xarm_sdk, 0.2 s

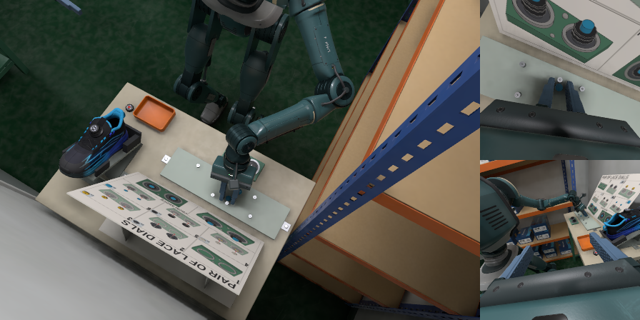R 325 -237 247, 6 97 -22, 100 -6 2, 110. L 575 333 26, 51 10 -86, 19 -98 -1, 22. Base. Camera 778 473 1015, -30 -16 -94, -50 87 1
right.set_servo_cartesian([324.6, -236.7, 246.8, 174.8, -77.3, 91.6])
right.set_gripper_position(850)
left.set_servo_cartesian([575.1, 333.2, 26.1, -179.6, -31.2, 10.8])
left.set_gripper_position(172)
base.move(0.0, 0.0, 0.0)

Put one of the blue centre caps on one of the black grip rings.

left.set_servo_cartesian([575.2, 333.3, 26.3, -179.6, -31.2, 10.8])
left.set_gripper_position(57)
base.move(0.0, 0.2, 0.0)
